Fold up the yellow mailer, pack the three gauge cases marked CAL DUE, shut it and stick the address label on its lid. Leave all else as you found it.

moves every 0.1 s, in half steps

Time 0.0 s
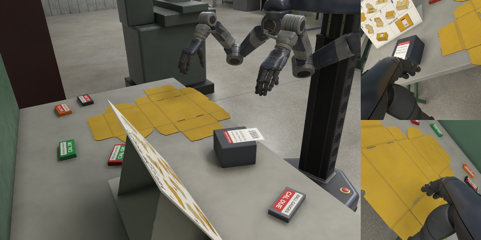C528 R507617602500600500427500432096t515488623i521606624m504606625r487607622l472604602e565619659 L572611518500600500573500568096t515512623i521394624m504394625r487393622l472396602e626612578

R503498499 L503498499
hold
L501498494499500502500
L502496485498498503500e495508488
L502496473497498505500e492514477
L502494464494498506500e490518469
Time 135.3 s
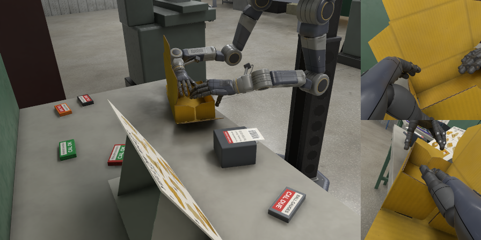C528 R499646586518592465503464407030t557604574i527643597m504653602r482645598l459626579e557617649 L515627536448577535584553509096t515512623i521396625m504394625r487393622l472395602e628623552

Rl501499503
Rt503498501l501499503
Rt503499501
Rl500499502
Rl500499502
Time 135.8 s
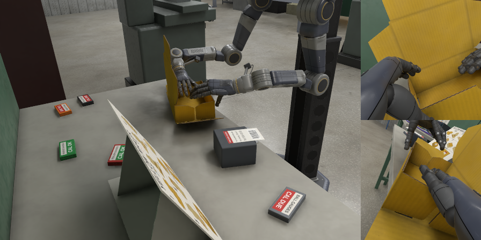C528 R499646586518592465503464407030t557604574i527643597m504653602r482645598l460624583e557617649 L515627536448577535584553509096t515512623i521396625m504394625r487393622l472395602e628623552

Rt502498501
Rt502499501l500498502
Rl500498503
hold
Rl499498502
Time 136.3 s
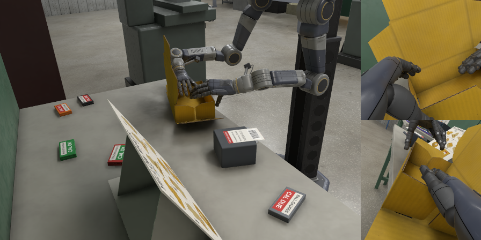C528 R499646586518592465503464407030t556604575i527643597m504653602r482645598l460623586e557617649 L515627536448577535584553509096t515512623i521396625m504394625r487393622l472395602e628623552

Rt502499501l499499501
Rl499501499
Rt501499500l499500500
Rl500498502
Rt501499500
Rt502499500l501499501
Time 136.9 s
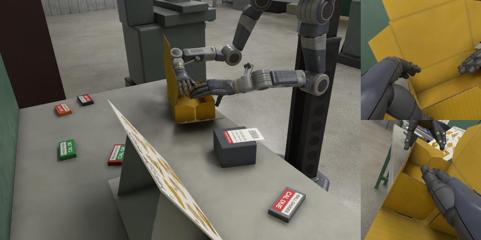C528 R499646586518592465503464407030t554604574i527643597m504653602r482645598l460621587e557617649 L515627536448577535584553509096t515512623i521396625m504394625r487393622l472395602e628623552

Rt502499501l501500499
Rl501501499
Rt501499501l500502498
Rt503499500l500501499
Rl500501499
hold
Rt504498501l499500499
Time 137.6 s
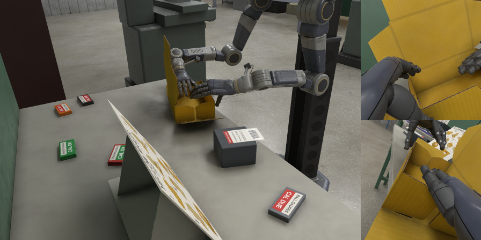C528 R499646586518592465503464407029t555604574i527643597m504653602r482645598l461624584e557617649 L515627536448577535584553509096t515512623i521396625m504394625r487393622l472395602e628623552

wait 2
Rt503498501
Rl500501499
Rt502499500
Rt501499500
Rt501500500
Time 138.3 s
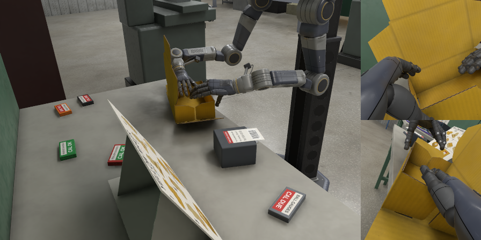C528 R499646586518592465503464407030t555604574i527643597m504653602r482645598l460624583e557617649 L515627536448577535584553509096t515512623i521396625m504394625r487393622l472395602e628623552

Rl500500501
hold
Rl500498503
hold
hold
Rl500499502
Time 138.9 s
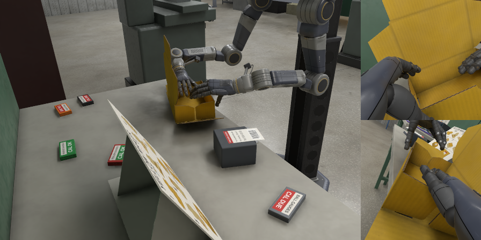C528 R499646586518592465503464407030t556604574i527643597m504653602r482645598l460623586e557617649 L515627536448577535584553509096t515512623i521396625m504394625r487393622l472395602e628623552

Rt501499501
Rl500499501
Rl500497503
Rl500498502
Rl500499500
Rt501499501
Rl500501498
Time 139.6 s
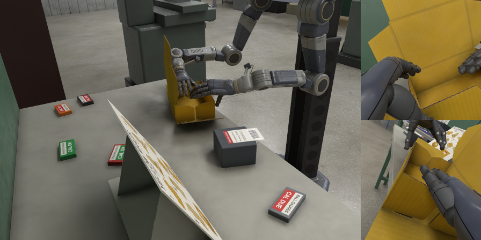C528 R499646586518592465503464407030t556604574i527643597m504653602r482645598l460620588e557617649 L515627536448577535584553509096t515512623i521396625m504394625r487393622l472395602e628623552

Rl500503498
hold
hold
Rt501500500l499500499
hold
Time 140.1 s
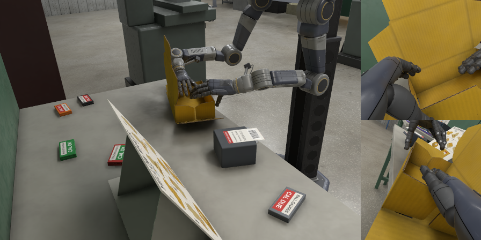C528 R499646586518592465503464407030t556604575i527643597m504653602r482645598l460623585e557617649 L515627536448577535584553509096t515512623i521396625m504394625r487393622l472395602e628623552

hold
Rt501499501
R506532501t499500501
hold
Rt501499501l500502497
hold
Rl500502496
Rt501499500 L500492496t500499500i500499500m500501500r500502500l500501501
Rl499502495 L509476489i500499500
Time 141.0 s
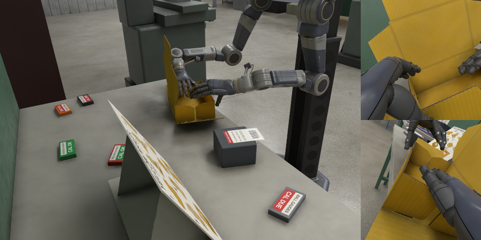C528 R499646586518592465503464407030t556604574i527643597m504653602r482645598l461622586e557617649 L515626535448577536584553509096t515512623i521396625m504394625r487393622l472396602e628623552

Rt500499500l499503494 L513462482t500495501i500501500r500504500l500503502
Rt500499500l499503493 L513456478499500502500t500491502i500505501m500502500l500502501
Rt503499501l499504493 L509460473497496505500t499495501i500504500m500505500r500504500l500502501
Rt505498501l499503493 L501470470493492508500i500501499m500505500r500503500l500502501
Rt504498501l499501495 L489482471491490511500t500498500m500505500r500504500l500503501
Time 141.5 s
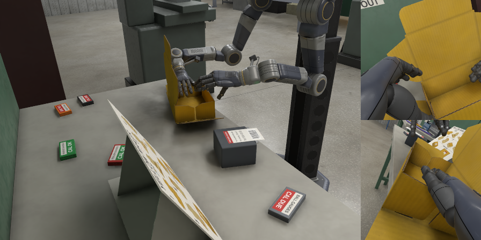C528 R499646586519592465503464407029t555604574i527643597m504653602r482645598l459627579e557617649 L518616529444576532582556510088t515505625i521404627m504399625r487399622l472401605e626623552

Rl500499499 L479490469489488515500t500498500i500496498m500505500r500504500
L472498468487484515500t500496500i500501498m500505500r500504500l500502501
Rt501499500l500499502 L470500469486484517500t500499500i500499499m500501500l499498499
Rt502499501l500499503 L467504469486484517500t500490501i500498499m500502500r500503500l499499499
Rl500499503 L461504468487484518500t500498500i500497499m500503500l500501501
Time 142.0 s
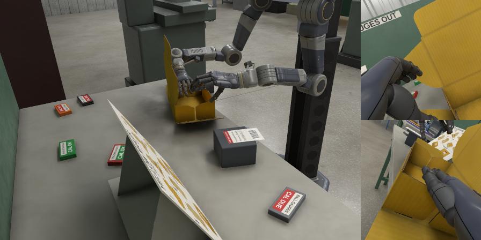C528 R499646586519592465503464407029t552605574i527643597m504653602r482645598l459626578e557617649 L511614519430570514571569513081t515500625i521404626m504404625r487404622l473406607e626623551

Rt504499501l500499503 L452504472490488513500t500497499i500501499m500505500r500504500
Rl500499503 L445504480494494506500t500501499m500504500
Rt504498500l500499503 L446504490i500504500
Rt504498500 L455502495499498502500t500497500i500501500
Rt503499500l500499502 L461500496t499500500i500504500
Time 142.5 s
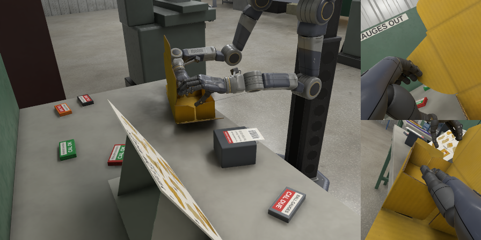C528 R499646586518592465503464407030t555604574i527643597m504653602r482645598l460625582e557617649 L498614514425565506566574513074t515497624i521407626m504409625r487408622l473407608e618624546

Rt503499501l500499502 L464502495t500501500
Rl500498503 L468502495t500501500i501503500
Rt502499501l501497503 L479502497
Rt502498501l500498502 L488502500
Rt502499501l500499502
